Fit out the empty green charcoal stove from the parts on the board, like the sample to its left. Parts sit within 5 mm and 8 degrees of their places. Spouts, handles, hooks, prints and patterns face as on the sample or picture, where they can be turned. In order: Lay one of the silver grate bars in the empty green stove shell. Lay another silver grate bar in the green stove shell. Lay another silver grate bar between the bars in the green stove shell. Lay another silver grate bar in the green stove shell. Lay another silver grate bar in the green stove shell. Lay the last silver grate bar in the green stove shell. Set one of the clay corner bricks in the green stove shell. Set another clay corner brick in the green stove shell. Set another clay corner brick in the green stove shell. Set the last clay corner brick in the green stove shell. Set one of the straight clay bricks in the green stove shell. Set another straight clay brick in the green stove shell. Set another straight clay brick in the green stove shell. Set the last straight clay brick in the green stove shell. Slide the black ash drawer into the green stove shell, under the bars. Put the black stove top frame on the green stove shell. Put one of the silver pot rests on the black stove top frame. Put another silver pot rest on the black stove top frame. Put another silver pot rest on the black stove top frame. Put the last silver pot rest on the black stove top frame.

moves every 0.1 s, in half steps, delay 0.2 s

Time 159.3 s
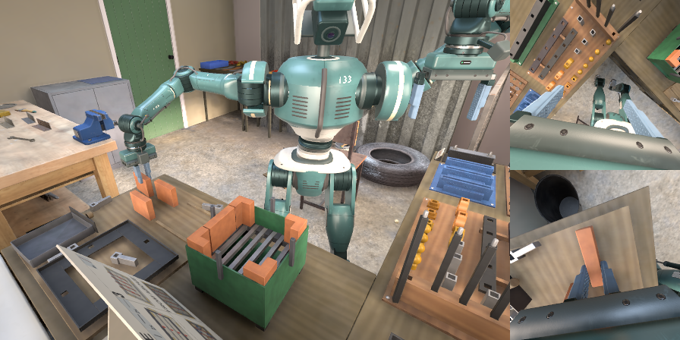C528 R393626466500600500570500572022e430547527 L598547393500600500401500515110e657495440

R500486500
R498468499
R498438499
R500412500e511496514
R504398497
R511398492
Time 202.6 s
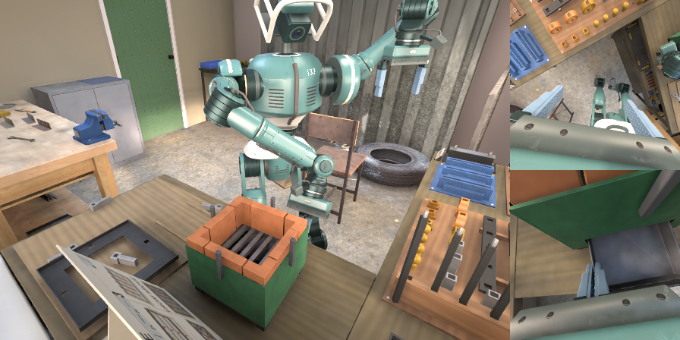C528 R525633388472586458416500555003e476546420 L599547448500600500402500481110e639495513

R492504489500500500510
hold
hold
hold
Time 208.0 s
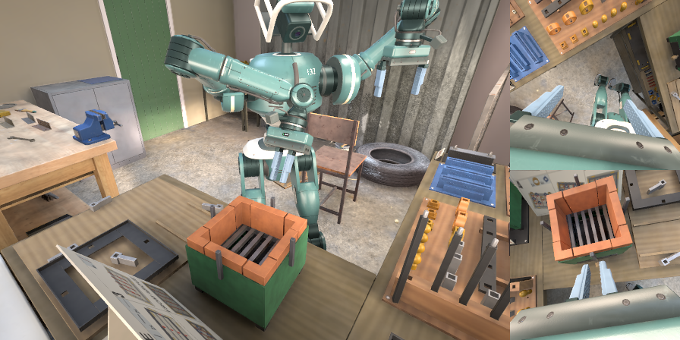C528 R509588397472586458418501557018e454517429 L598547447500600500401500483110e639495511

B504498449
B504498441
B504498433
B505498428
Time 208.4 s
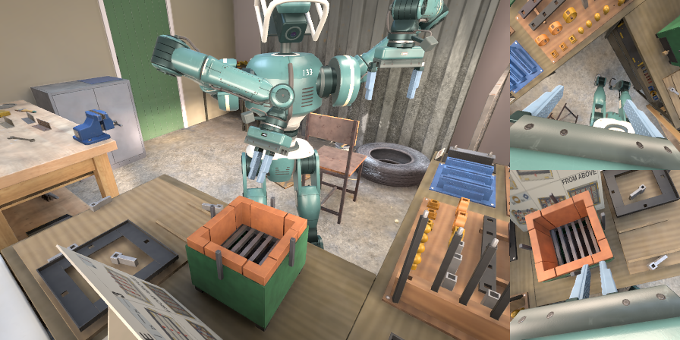C528 R493588399467586462426501567018e444517436 L588547436500600500400500496110e637495497

B505497423
B506497421
B506497419
B505497419
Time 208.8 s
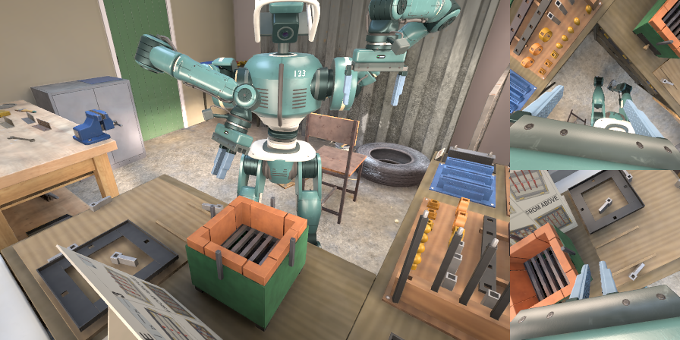C528 R467588407459586470442501581018e427517453 L567547423500600500402500517110e629495472

B505497419
B505497423
B505498427
B505498434
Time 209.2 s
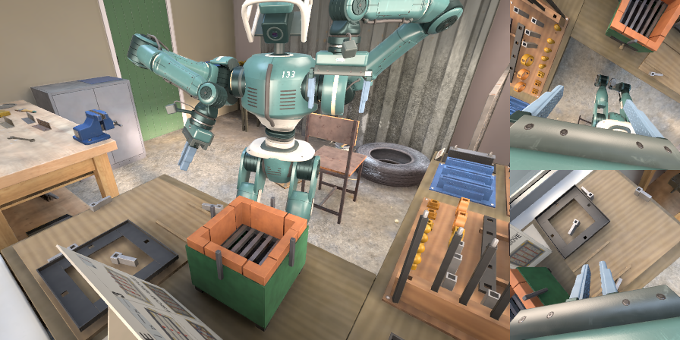C528 R443588419454586479460501592018e413517475 L545547414500600500407500537110e614495446

B504498440
B503498448
B503499458
B502499468
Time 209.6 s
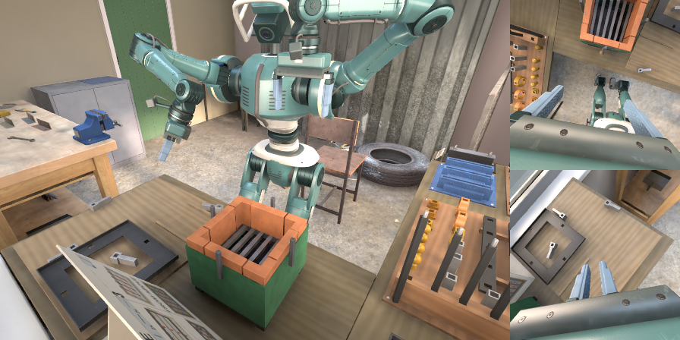C528 R422588437451586490481501598018e406517497 L521547410500600500418500557110e596495428

B502499479
B501499490
hold
hold
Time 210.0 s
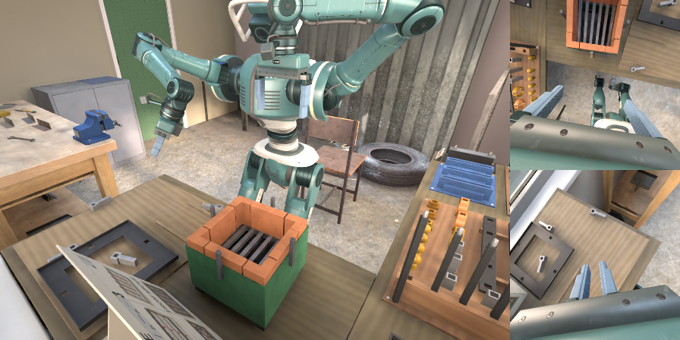C528 R415588445450586494490501599018e404517508 L511547410500600500423500564110e586495420

R493506492500496500500
R483514480500490500500
R465528463500482500500
R453538446501474498500
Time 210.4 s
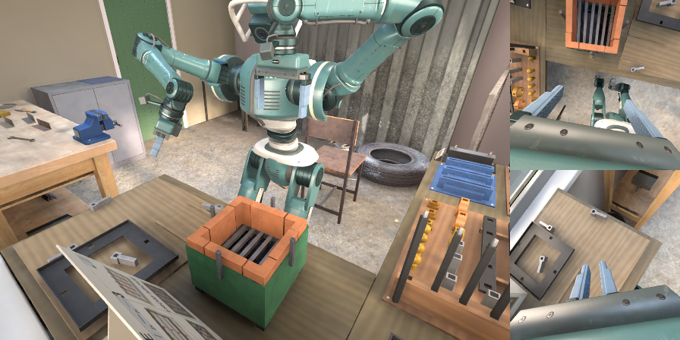C528 R415589444450586493488501599018e403518508 L511547410500600500423500564110e586495420

R445544435501468498500
R440548431498464499500
R439550430498464499500
R438550427500464500500
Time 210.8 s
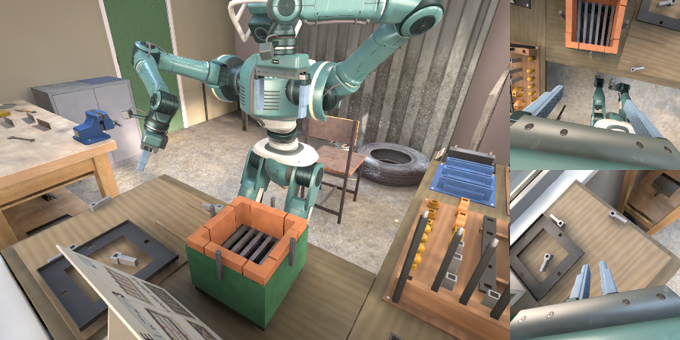C528 R404597433453587485469500595018e402524506 L511547410500600500423500564110e586495420

R440550426500464500500
R440550426498464499500
R439548428499464497500
R442548432501464498500
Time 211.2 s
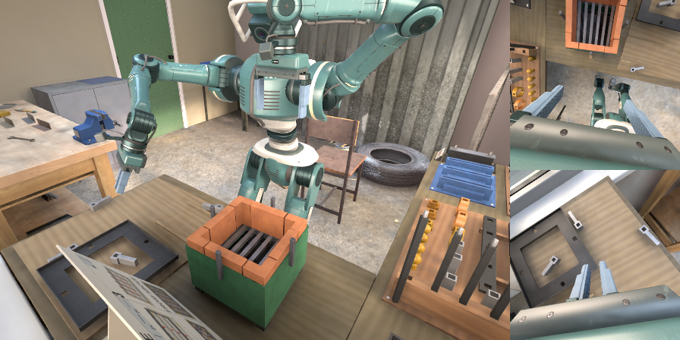C528 R391608418459587474446499584018e401534503 L511547410500600500423500564110e586495420

R449544440500468500500
R457540448498474499500
R469534463498482499500
R481528475500488500500
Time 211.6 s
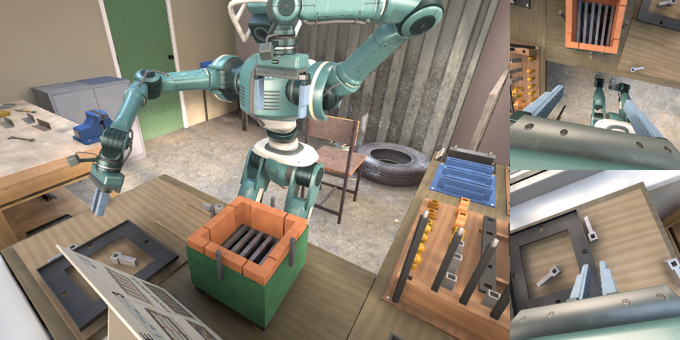C528 R380617405467588466427499569018e403545496 L511547410500600500423500564110e586495420

R491518487
R498512495
R501506498
hold
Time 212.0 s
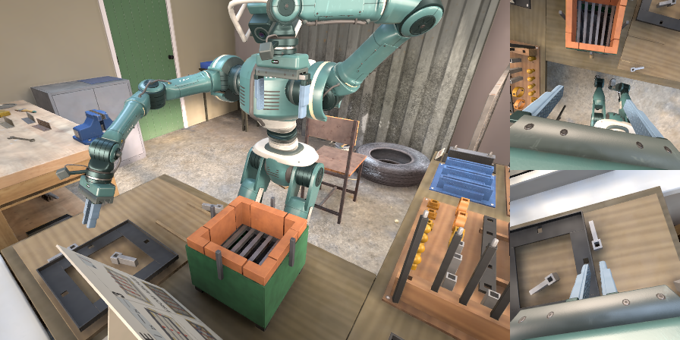C528 R376623400470588464422500563018e407553491 L511547410500600500423500564110e586495420

hold
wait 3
R499498502
hold
R499500502
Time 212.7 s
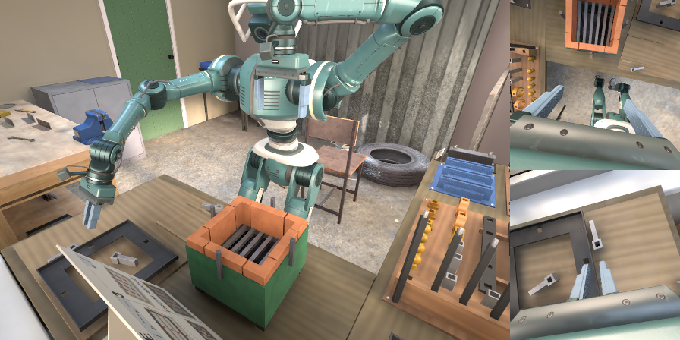C528 R376623400470588464422500563018e407554491 L511547410500600500423500564110e586495420

hold
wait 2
L504498497500498500500
L509498491499496502500
L515496483498492504500
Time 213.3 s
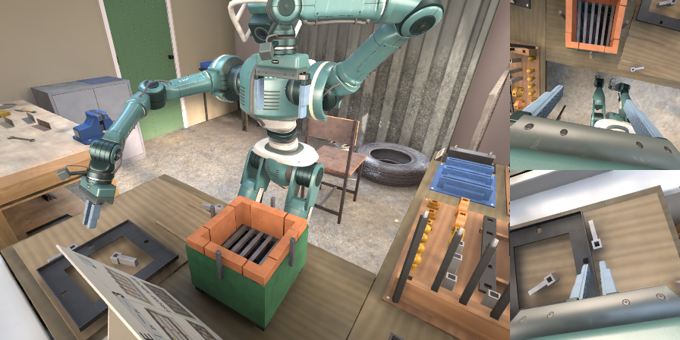C528 R376623400470588464423500563018e407553491 L511547410500600500423500564110e586495420

L523494476497490505500e527510509
L530494470496486507500e534512512
L536494468496484509500e540518513
L542496465497482510500e546524511
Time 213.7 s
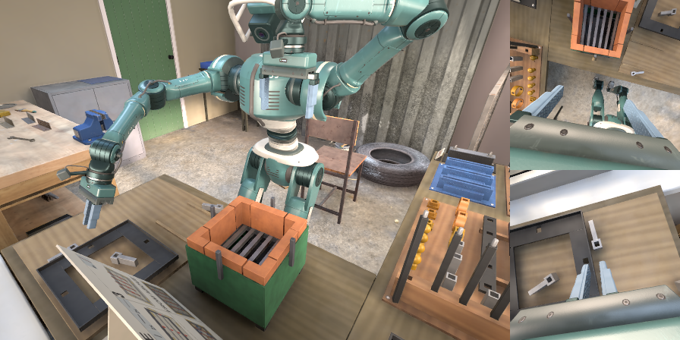C528 R376623400470588464423500563018e407553491 L515546405497600498419498559110e590497421

L545498462497480510500e550532511
L550502462498478513500e550538511
L552506461500478513500e553546510
L552512461500478513500e549552509
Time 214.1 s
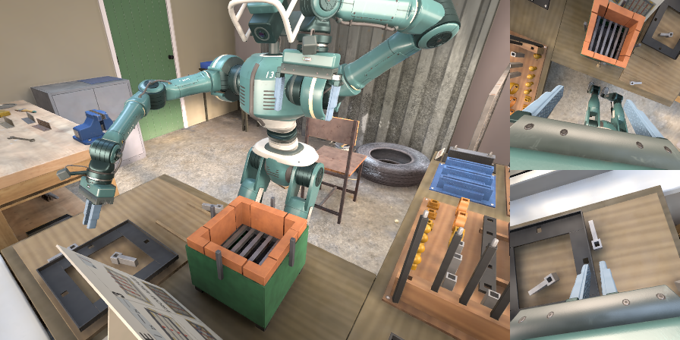C528 R376623400470588464423500563018e407553491 L522545399490599496413493549110e599502423

L547520463502480514500e547560505
L541528467504482515500e542568501
L536534468505484516500e536572495
L525540472506486514500e528576489
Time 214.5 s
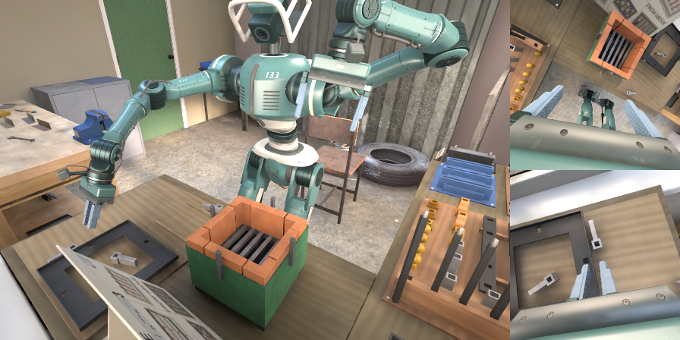C528 R376623400470588464423500563018e407554491 L534548390479598494407482533110e610513425

L511544477506490514500e516580481
L496548480507494512500e507578477
L482548482505498512500e494572471
L469548487506502510500e485574462
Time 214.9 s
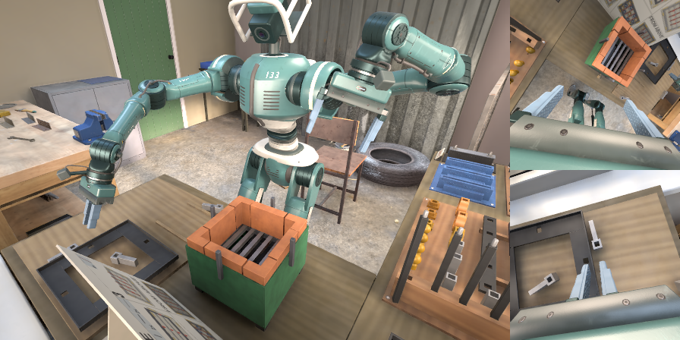C528 R376623400470588464423500563018e407553491 L539556384469595496407471523110e616530423

L454544493505506507500
L442538496502510505500e462560450
Re498498499 L433532501499514502500e452548452
L427526504497516501500e445532449
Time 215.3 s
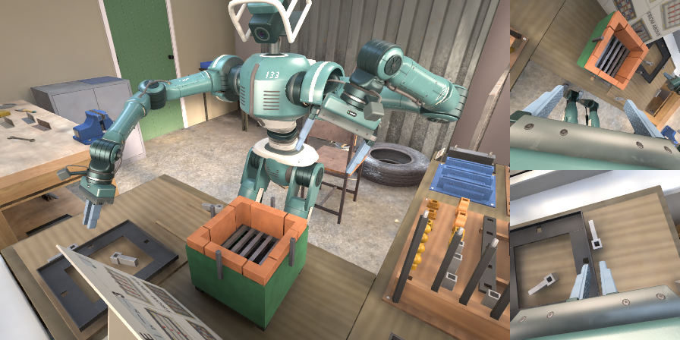C528 R376623400470588464423500563018e407553491 L533566381462592501410463522110e613545415

L422516509494516499500e441520451
L421510510491516496500e436512453
L424504514487518494500e433500456
L426500515484518492500e433490460
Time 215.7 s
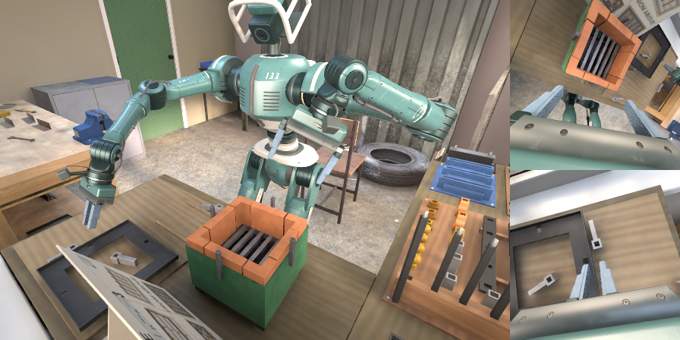C528 R376623400470588464423500563018e407554491 L516572382462592504414463534110e602553405

L432496516482516491500e434482466
L438490514481516493500e441472471
Re500500500 L445488513479514492500e444468477
L452488512478512489500e444466482
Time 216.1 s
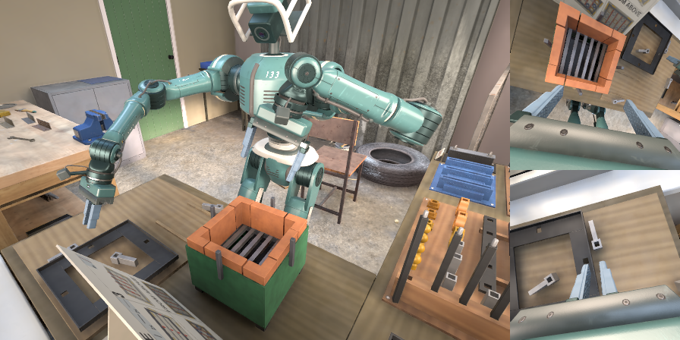C528 R376623400470588464423500563018e407553491 L502572385467594498416472547110e587552396

L457486510480510490500e449464486
L465486507481510493500e461462492
L471486506481508493500e467464495
L475488506483506494500e469472496
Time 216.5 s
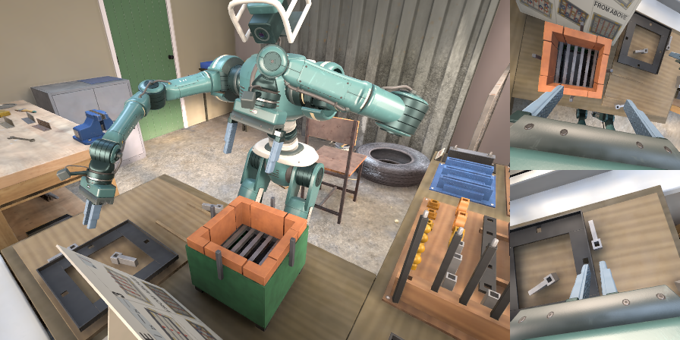C528 R376623400470588464423500563018e407553491 L491569388474595486420487558110e575545392

L480490504487504494500e472478498
L488492503489504495500e482478500
L493494501492502498500
L495496502496502500500
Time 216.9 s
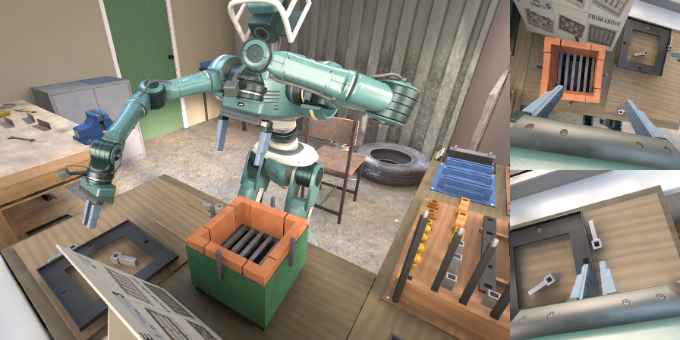C528 R376623400470588464423500563018e407553491 L486567389478595476422497563110e569538391

hold
hold
hold
L489506495500500500460
L475514488497500501460
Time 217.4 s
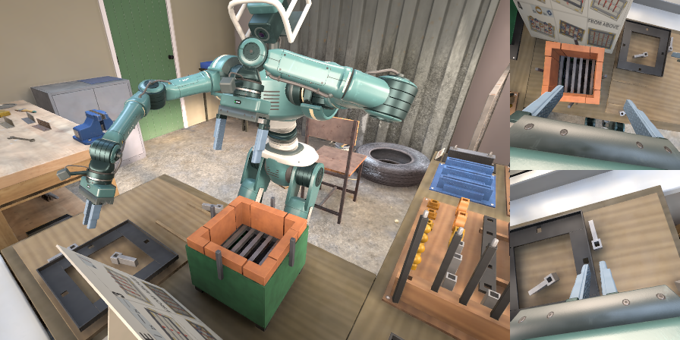C528 R376623400470588464423500563018e407553491 L485566389478594474423500564110e567536391

L449526477497500501460
L428534469496500503460
L416540463496498505460
L412542461496498505460
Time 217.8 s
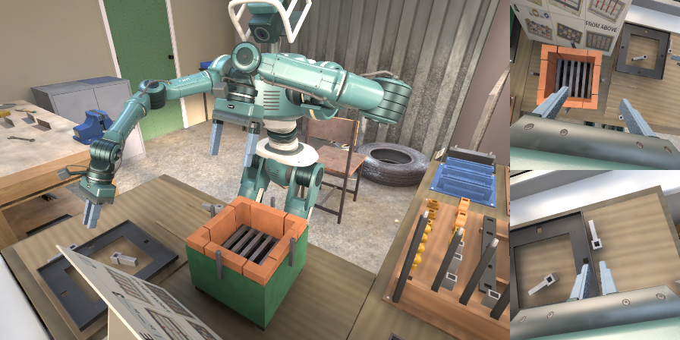C528 R376623400470588464423500563018e407553491 L480569386478594473423500564088e563537390

L408542461496500505460
L406542461494500504460
L407544459493500505466
L408544460493500505500
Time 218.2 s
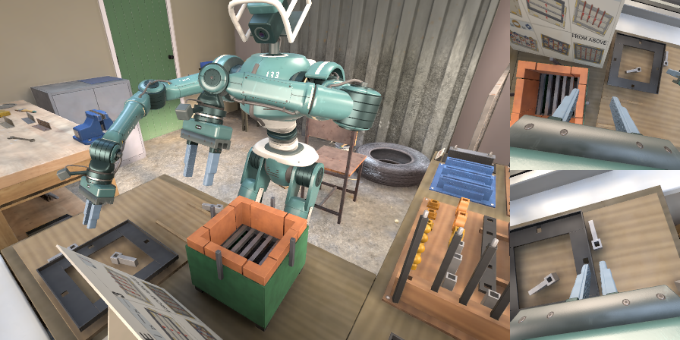C528 R376623400470588464423500563018e407553491 L461577378476592470422500563052e548540390

L410548460496500505500
L411552463496500505500
L419562465496500505500
L428572469496500505500
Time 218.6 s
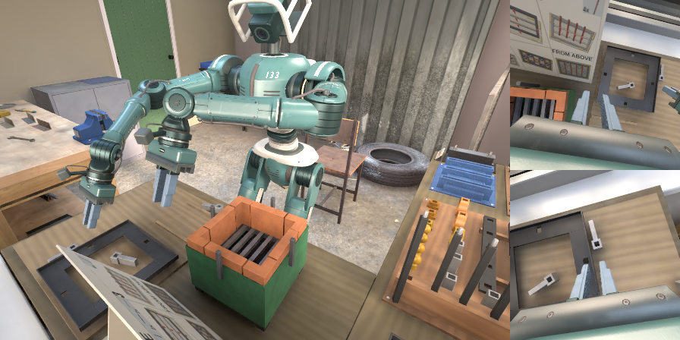C528 R376623400470588464423500563018e407553491 L444586371474591467422501563021e530545393

L445586475496500505500
L463596484
L484592492
L494582499
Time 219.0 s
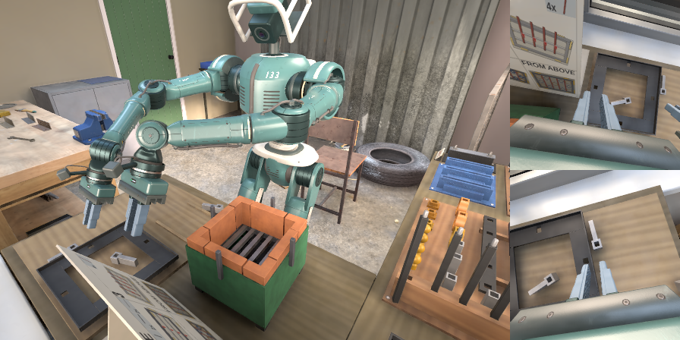C528 R376623400470588464423500563018e407553491 L427602363472589464422500562018e515552400

L500564500499500502500
L500548500
L500528500
L500514500
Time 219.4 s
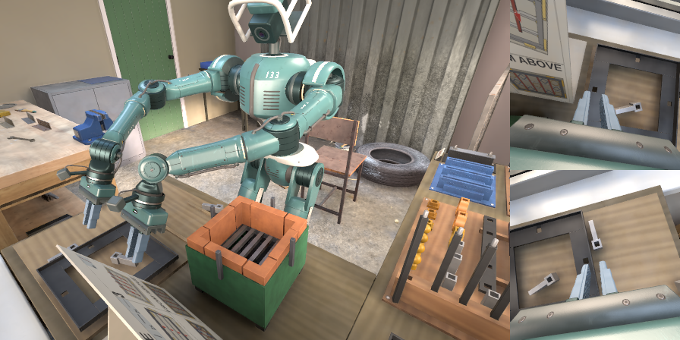C528 R376623400470588464423500563018e407553491 L425620362471589464422500562018e512561404

L500504500
hold
hold
hold
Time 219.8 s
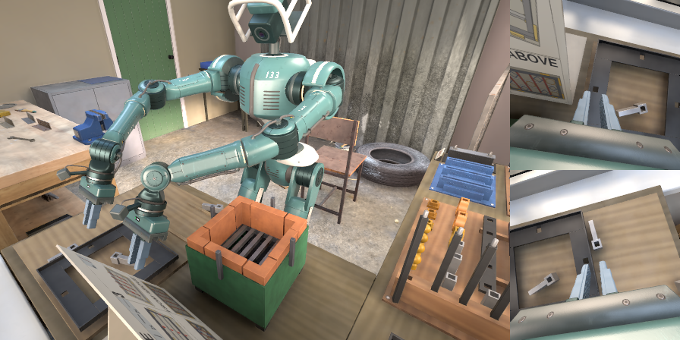C528 R376623400470588464423500563018e407553491 L425624362471588463422500562018e511563404

L500500500
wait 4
L497500501
hold
hold
hold
R502510496499498502500 L504510495500498500500
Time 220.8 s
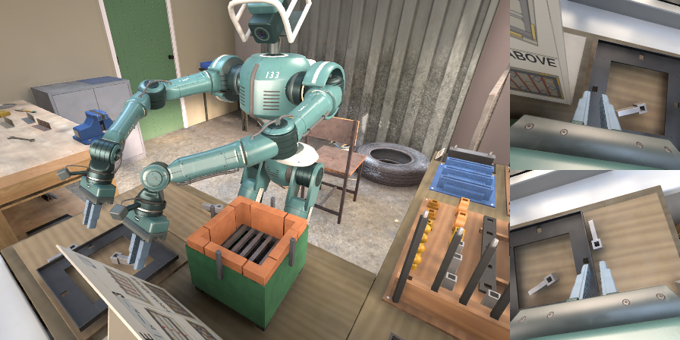C528 R376623400470588464423500563018e407553491 L425624362471588463422500562018e511563405

R504522493 L509522491
R506538492 L511538487502498501500
R504542491498500499500 L509546487502498501500
R503538495 L504540493502498501500
R501526498 L501528498
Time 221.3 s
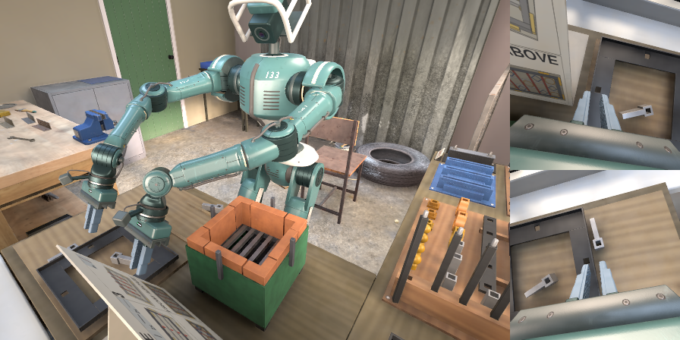C528 R376626399470588463422499563018e409556489 L426627361471588463421500562018e511565405

R500516500 L500516500
R500510500 L502512501
hold
hold
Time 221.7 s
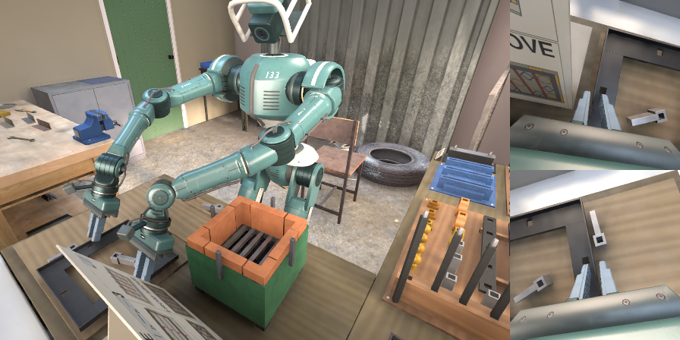C528 R377633398470588463422500562018e411560488 L427635359471589464420499560018e510568407

R500500500
R500500500500500500482 L498500499500500500481
hold
L500500500
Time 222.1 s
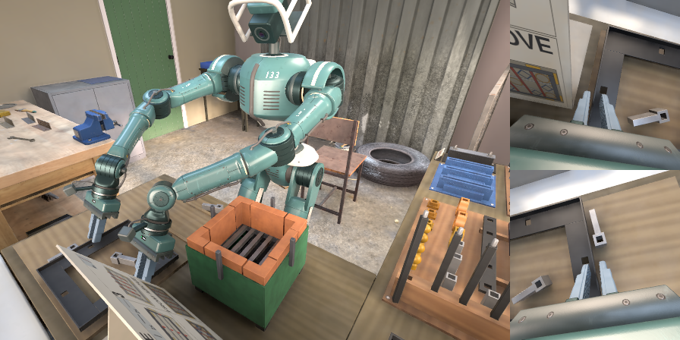C528 R377634398470588463422500563018e411561488 L427636360471589464420499561018e510569407

hold
hold
hold
R500500500500500500500
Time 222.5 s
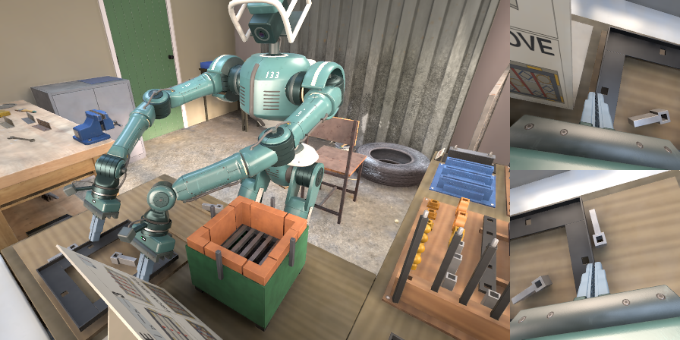C528 R377634398470588463422500562003e411561488 L427636359471589464420499560003e510569407

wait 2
R500488500 L499486502
R500470500 L499470502
R500436500 L497436501
R501408498 L500410500
R501390498 L500390500
R502388501 L502388501
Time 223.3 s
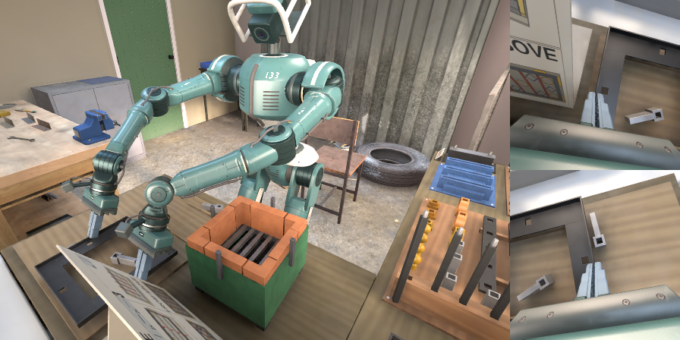C528 R377629399471588464422500562003e409557489 L427630360472589465420499561003e511566405

R508392506e486434520 L509392509
R521400517e484430528 L521402517
R541418534 L543420535
R560434550 L562436550497500501500
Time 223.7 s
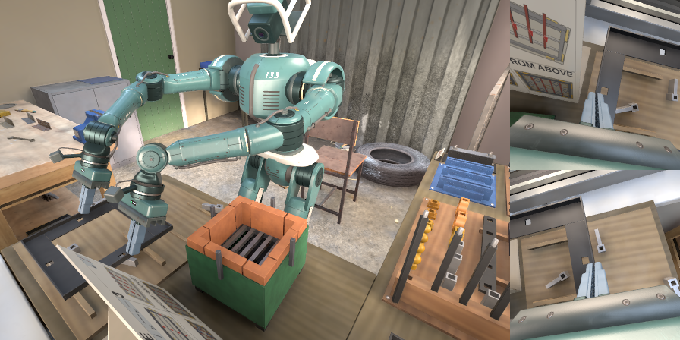C528 R377610399471588463422500562003e406544492 L427611360472589464420499561003e515555401

R571444559 L576446559
R573446560 L576450559
R567452555500500500500 L569456554
R557460548 L559462547500500500500
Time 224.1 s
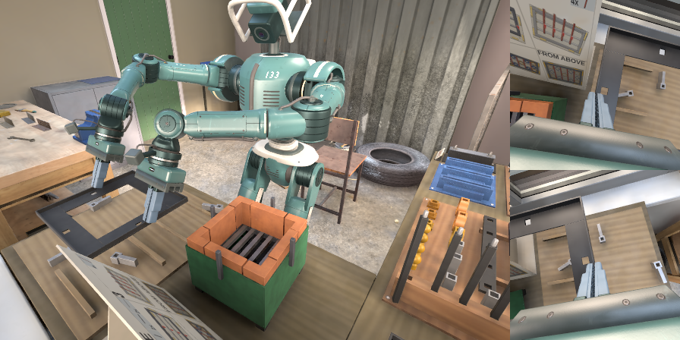C528 R389593408470588462422500562003e401531503 L439594369472589464420499560003e529547394

R542468536 L545470535
R529476527 L532476525
R517484515 L520486514
R509490509 L512490508
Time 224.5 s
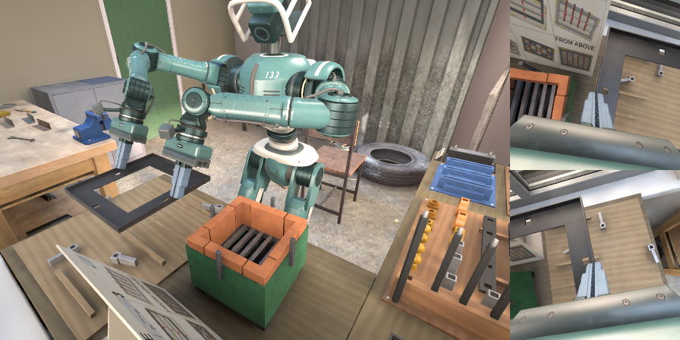C528 R401585418470588463421500562003e400524510 L451586380472589464420499560003e541543391

hold
hold
hold
B500500504
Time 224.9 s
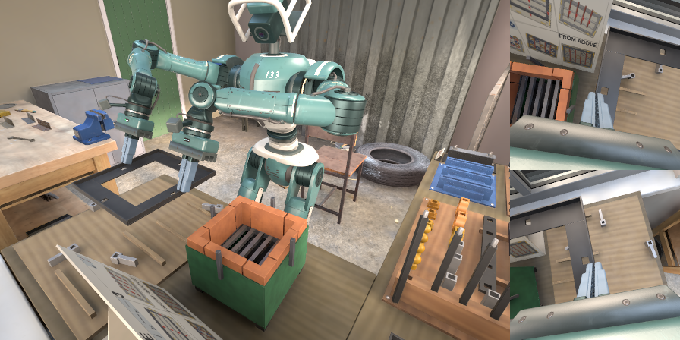C528 R404583420470588463421500562003e399523512 L454584382472589464420499560003e543543390

B500500516
B500501533
B500501549
B500502561
B500502567
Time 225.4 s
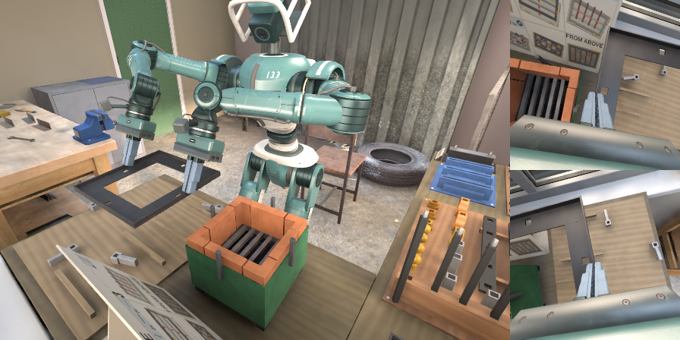C528 R408584415472588461418500558003e400523506 L460584379474589463417499556003e548543392

B500502567
B500501562
B500501551
B500501535
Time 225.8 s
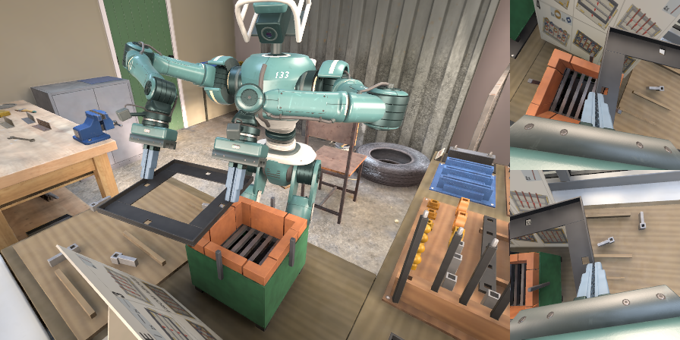C528 R429584395480588457409500542003e404523484 L487585369481589459408499540003e571543399

R496496503498500499500 B500500518
hold
hold
hold
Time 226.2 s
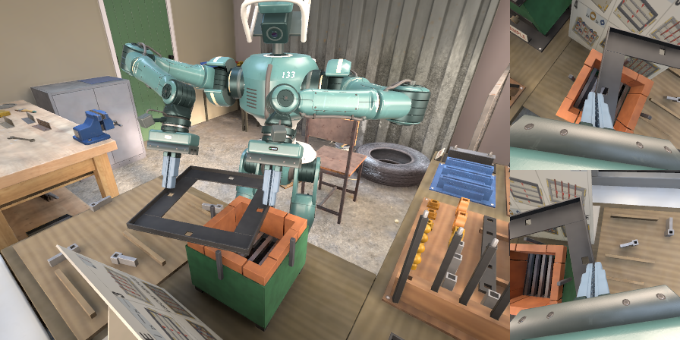C528 R444584385485588455405500531003e408523470 L504585366485589457404499529003e584543405

hold
R507496504500504500500 L504496493500504500500
R512496503500510500500 L504496482500510500500
R524496505499518502500 L508498466499518502500
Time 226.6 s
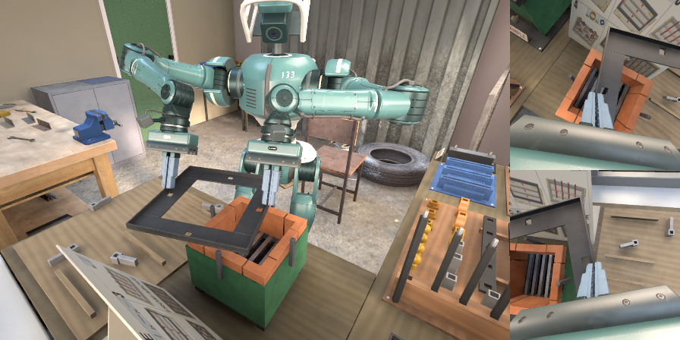C528 R443584386485588455405500531003e408523471 L503585367485589457404499530003e584543405

R532496507497526501500 L509498455497526501500
R537498507497526501500 L509498451497528501500
R533502505498524499500 L506502456498524499500
R525510503498516499500 L502512468500516500500
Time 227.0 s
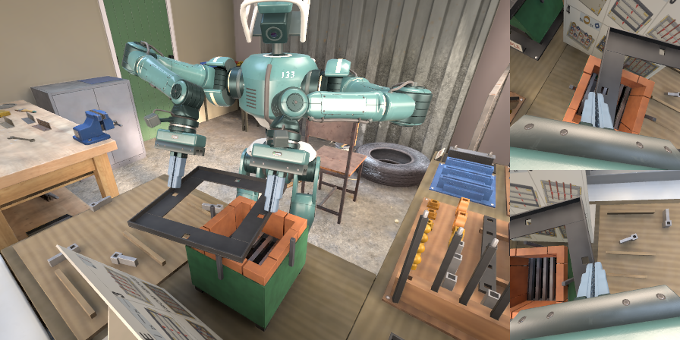C528 R446584386481588457409500541003e412522467 L504585361481589459408498539003e586544405

R517518502497510501500 L501518480500510500500
R510516503 L500514491
R505508503 L500508500
hold
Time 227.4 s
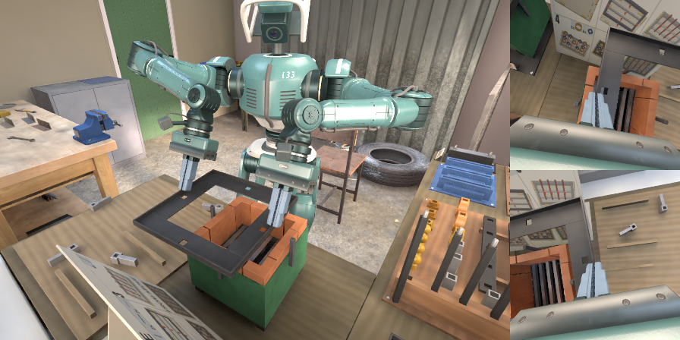C528 R453587387474588460417500556003e417522462 L505588352474589462416498554003e586546405

hold
hold
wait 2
R516498503 L516498503
R533502505 L532502507
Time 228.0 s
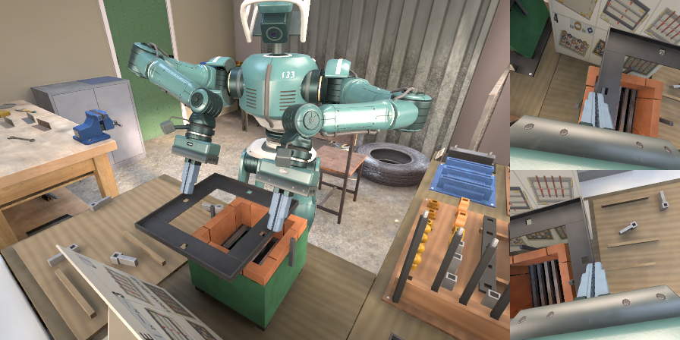C528 R453588387473588460417500556003e418522462 L505589352474589462416499555003e587547405

R552506508 L551508509499498502500
R561508508497496501500 L560510509
R555510507 L554510509
R541508507 L541508507500496500500
